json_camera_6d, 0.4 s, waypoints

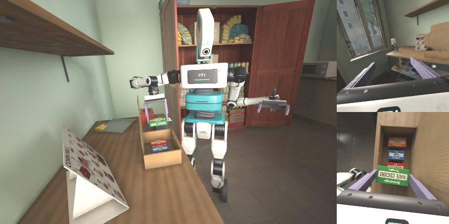R -69 52 992, 14 99 2, -99 14 -8, 113. L 621 -3 902, -58 34 -74, -81 -10 58, 128. Base. Camera 1296, -6 -95 -30
{"right": {"position": [-0.069, 0.052, 0.992], "rotation": [0.082, 0.011, -0.997, -0.986, 0.144, -0.079], "gripper": 0.113}, "left": {"position": [0.621, -0.003, 0.902], "rotation": [-0.123, -0.933, -0.337, -0.805, -0.104, 0.584], "gripper": 0.128}, "base": [0.000, 0.000, 0.000]}

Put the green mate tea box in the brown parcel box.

{"right": {"position": [-0.071, 0.118, 0.976], "rotation": [0.150, -0.124, -0.981, -0.980, 0.111, -0.164], "gripper": 0.111}, "left": {"position": [0.621, -0.004, 0.903], "rotation": [-0.123, -0.934, -0.336, -0.805, -0.104, 0.584], "gripper": 0.128}, "base": [0.000, 0.000, 0.000]}
